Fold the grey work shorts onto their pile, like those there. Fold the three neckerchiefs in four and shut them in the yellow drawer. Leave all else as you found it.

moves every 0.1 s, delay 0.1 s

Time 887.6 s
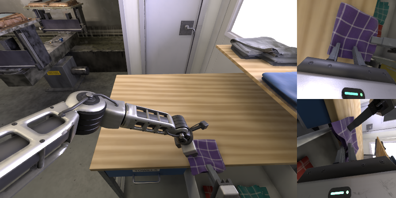C543 R559640294497531595499405531011e614574233 L549639312547588503505500400039e460558298 E500543

R500501500
hold
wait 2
R501499500500500500504
R501499500500500500510
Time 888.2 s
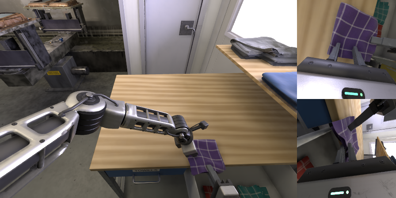C543 R559640294497531595499405531011e614575233 L549639312547588503505500400039e460558298 E500543

R502498500500500500505
R503497500
R503497499
R503497498500500500506
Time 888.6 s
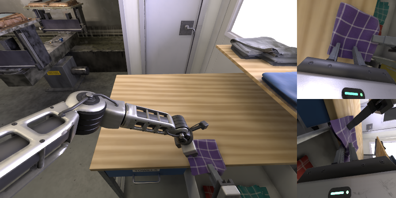C543 R560639294497531595499405531016e615574233 L549639312547588503505500400039e460558298 E500543

R502498497
R502498497
hold
hold
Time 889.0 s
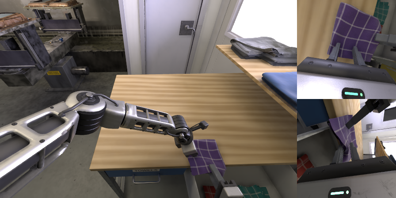C543 R561638293497531595499405531022e616572233 L549639312547588503505500400039e460558298 E500543

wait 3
R500502500501500500520e499502504 L500502502
R500504500501500500531 L499502505
R500506503501500500500 L499502505
R500507506501500500504
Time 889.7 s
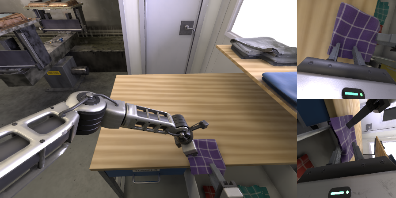C543 R561639293497530595499405530051e616573234 L549639313547588502505500400039e460558298 E500543

R499505510
R498503511 L499502501
R499501508
hold
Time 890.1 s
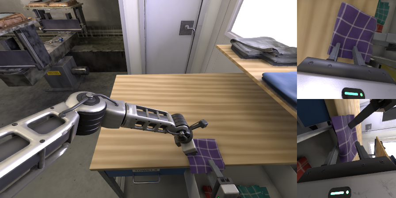C543 R561641296497529596499404529055e614575235 L549639313547588502505500400039e460558298 E500543

hold
hold
R498499501498499500500 L499502501500498500500
R495499501496498500497 L499502501500497500500e502496501
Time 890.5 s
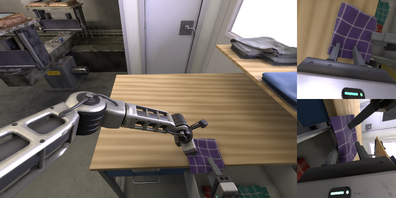C543 R561641297496530595499405530055e614575235 L549639313547588502505500400039e460558298 E500543

R492498501495498500500 L499502501500496500500
R490498500495498500486 L499502500500496501500
R491496499
R494495498499499500489 L499502500500499500500
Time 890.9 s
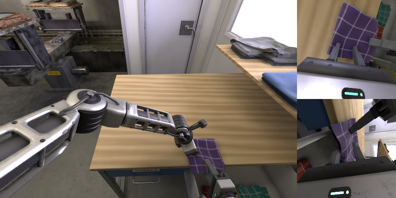C543 R557640297494536593498407536038e615574236 L549639313547588505510500401039e461556299 E500543

R497495496
R499496496
hold
hold
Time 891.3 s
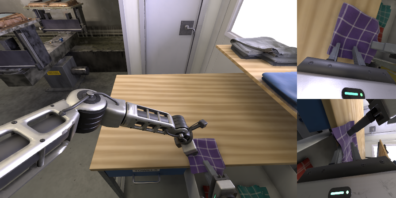C543 R556638296493536593498407536027e615573235 L549639313547588505511500401039e461556299 E500543

hold
R500502500500500500494
R500504499500500500483
R500505498
R500505497500500500497
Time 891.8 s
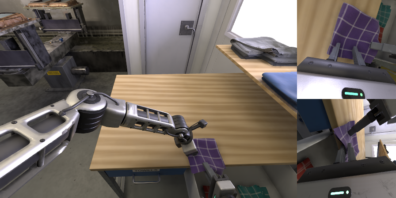C543 R556639296493536593498407536009e615573235 L549639313547588505511500401039e461556299 E500543

R500504498
R500503499
R500502499500500500500
hold
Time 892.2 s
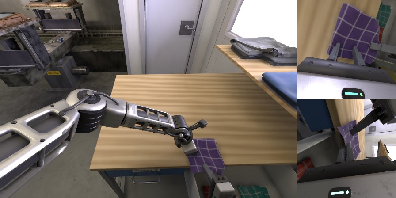C543 R556640295493536593498407536004e615574235 L549639313547588505511500401039e461556299 E500543

R501501499499500500496
hold
R500502499
hold
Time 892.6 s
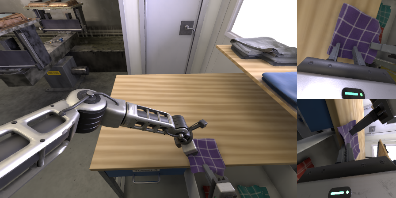C543 R556640295493535593498407535004e615574235 L549639313547588505511500401039e461556299 E500543

hold
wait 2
L498494501
L496486503500499500500
L494482505500498499500
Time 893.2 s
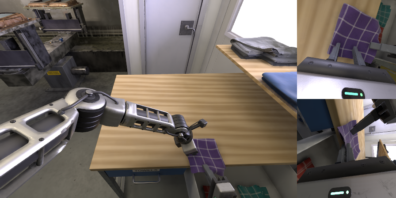C544 R556640295493535593498406535004e614574235 L549637313547588505511500401039e460556299 E500543

L492482506500497498500
L489483507500497498500
L488485508501497498500
L492491505
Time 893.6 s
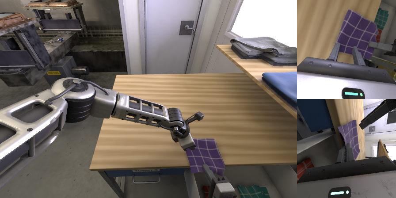C543 R556640295493535593498406535004e614574235 L545630316549587507515500401039e455551302 E500543

hold
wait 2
L500500500
L499498501500499500500
R501500499 L497495503
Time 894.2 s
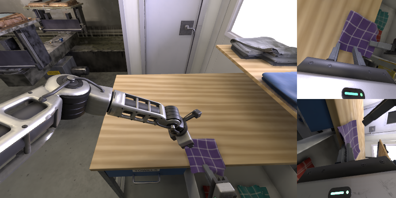C543 R556640295493535593498406535004e614574235 L543628317549587508516500401039e452549303 E500543

R501498499498500500500 L494491505500498499500
R500496499497500500500 L491488506500498498500
R500494500497500500500 L488485507500497498500
R501491500497500499500 L485483508500497497500
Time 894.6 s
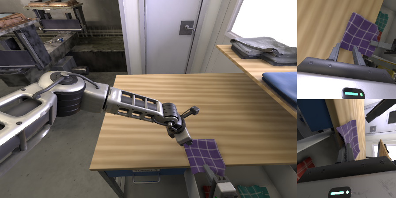C544 R556639294493537592498407537003e615573235 L541625319550586510518500402039e449547304 E500543

R502490499497500499500 L482482508501496497500
R502490497497499500500 L480484508501496497500
R503489495496499500500 L480486507501497496500
R505488492495499500500 L479487506501497495500
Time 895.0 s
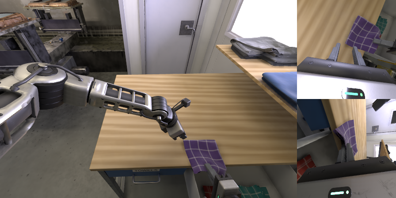C544 R557635294493542591497409542003e618569234 L534617322553584513524500403039e439542305 E500543

R506488489495499499500 L478487506501496495500
R508489486495498499500 L477488506501496495500e473493496
R509490485495498500500 L476489505502497495500
R510492485495499500500 L476489505502497495500
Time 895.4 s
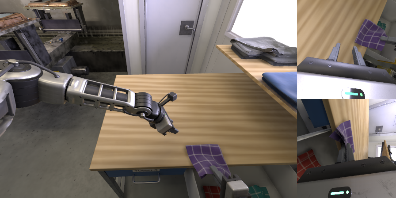C544 R559630289492548587495413548003e622561233 L524612325558579518529500404039e427540303 E500543

R511494484494499500500 L476488505502497495500
R514496482493499500500 L475487505502496494500
R516497480493499500500 L475487505502496494500
R517498480493499500500 L475488504502497494500
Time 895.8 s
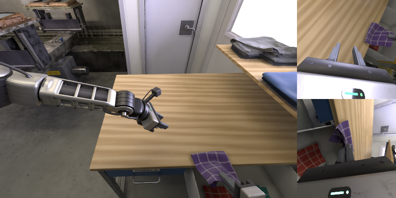C544 R564627282490556582494417556003e625551231 L514606327564574523534500406039e414539299 E500543

R517499482493498500500 L476489504502497494500
R515499486492498500500 L478490504503497494500e475498485
R511500491492501501500 L481491503502497494500
R507501496492506503500 L484493502502498495500
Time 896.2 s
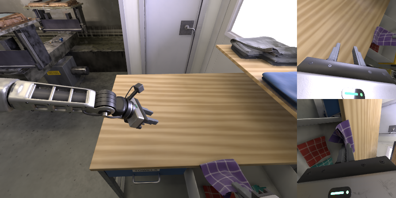C544 R571626275488565575493424564003e628539230 L504602329569567529538500408039e402538293 E500543

R505503498493510505500 L486495502501499497500
R505504499493512506500 L487495502501499497500
R505505499492512506500 L488495502501499497500
R505505499492512506500 L488496501501499498500
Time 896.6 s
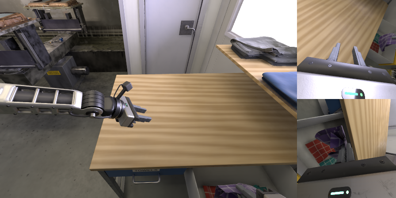C544 R574627273493572569507431572003e628536230 L497599330572562532540500409039e395538288 E500543

R504506499492512506500 L489496501502499498500
R504507499492512505500 L490497501502498497500
R503507499492512506500 L491497501501498497500
R503508499493512506500 L491497501501499497500
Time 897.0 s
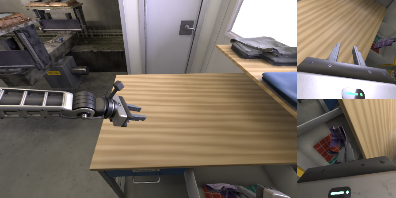C544 R576630273498579561525441577003e628536230 L492597331573558535542501409039e391538284 E500543

R503508499493512506500 L491497501501499498500
R502508499492512506500 L491497501501499498500
R502508499492512506500 L492497501501499497500
R501508499492512506500 L492497501501499497500
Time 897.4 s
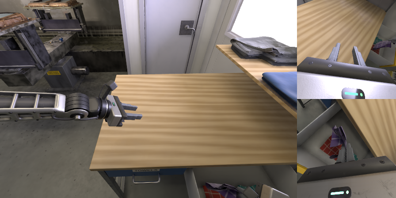C544 R577633272500585552544453577003e628537231 L488596331575555537544500410039e387538281 E500543

R501508498492512506500 L491497501502499497500
R501508499492512506500 L491497501502499498500
R501507499493512505500 L491498501501499498500
R500506499494512505500 L491497501501499497500
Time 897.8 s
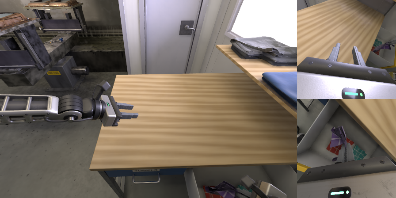C544 R577637272501591542561467572003e628538231 L485594332576551539545500411039e385537278 E500543

R499506499494513505500 L490497501501499497500
R498506500494514504500 L490498501501499497500
R498507500494514504500 L490497502502499497500
R497507500494513504500 L490498501
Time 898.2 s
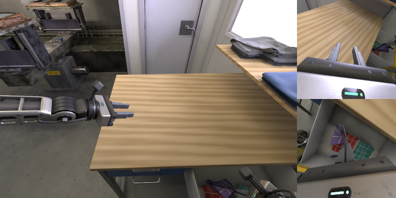C543 R577640271502594533576477561003e627541232 L481593332578547541547500412039e383535276 E500543

R496506500494513504500 L490498501501500498500
R495506500494514504500 L491498501501500497500
R495506501494514504500 L491498501501500497500
R494506501494514504500 L491498501502499498500
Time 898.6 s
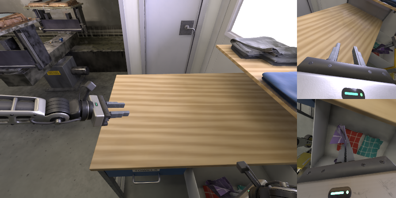C544 R575642271502597524588487546003e626545234 L476592333579544542547500412039e382530275 E500543

R494506501494514504500 L491498501502499498500
R493507501494513504500 L491498501501499497500
R492506502494513504500 L490498502501500497500
R492506502494514504500e497509508 L490498502501500498500e496500494
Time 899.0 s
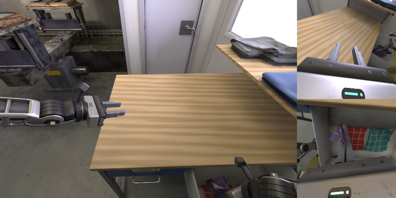C543 R573645272500599515596496528003e625550236 L473591333580540544548500412039e381529273 E500543

R492506501495513504500 L491498501501499498500e495505492
R492506501495511503500 L492499501501499498500
R493504501496509503500 L494499501501500498500
R495503501497507502500 L496499501501500499500
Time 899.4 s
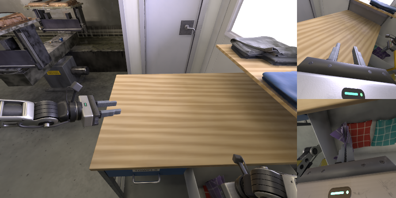C544 R569647273496600508600503509003e624553238 L469590334581536545549500413039e379528270 E500543

R497502500498504501500 Le497505496
L499500500
hold
hold
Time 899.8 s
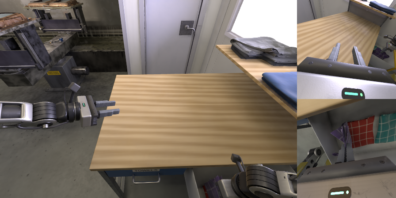C543 R568649273495600505600505502003e623555239 L467591334582535546549500413039e378530269 E500543

hold
hold
R500500500500501500500
E499501
